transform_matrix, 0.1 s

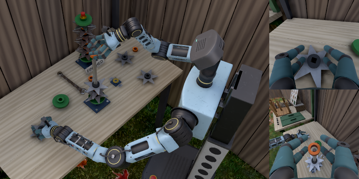R 575 39 412, 65 56 -51, 65 -76 0, 31, tips 19 -23 131, 19 24 131, -19 23 131, -19 -24 131. L 742 329 44, 85 -14 -50, -16 -99 0, 49, tips 19 32 131, 19 -33 131, -19 -33 131, -19 33 131. Base. Camera 20 885 1429, 22 -57 -79, -90 -43 5
right matrix: 0.381 0.654 0.653 0.575 0.333 -0.756 0.563 0.039 0.862 0.003 -0.506 0.412; gripper: 0.031; thumb: 0.019 -0.023 0.131; index: 0.019 0.024 0.131; middle: -0.019 0.023 0.131; ring: -0.019 -0.024 0.131
left matrix: 0.496 -0.160 0.853 0.742 -0.077 -0.987 -0.140 0.329 0.865 0.004 -0.502 0.044; gripper: 0.049; thumb: 0.019 0.032 0.131; index: 0.019 -0.033 0.131; middle: -0.019 -0.033 0.131; ring: -0.019 0.033 0.131
base: 0.000 0.000 0.000

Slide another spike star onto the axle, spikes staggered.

right matrix: 0.379 0.654 0.655 0.577 0.331 -0.757 0.564 0.040 0.864 0.003 -0.503 0.393; index: 0.019 0.023 0.131; middle: -0.019 0.021 0.130; ring: -0.019 -0.021 0.130
left matrix: 0.497 -0.158 0.853 0.742 -0.078 -0.987 -0.138 0.330 0.864 0.002 -0.503 0.040; gripper: 0.029; thumb: 0.019 0.025 0.131; index: 0.019 -0.023 0.131; middle: -0.019 -0.023 0.130; ring: -0.019 0.024 0.131
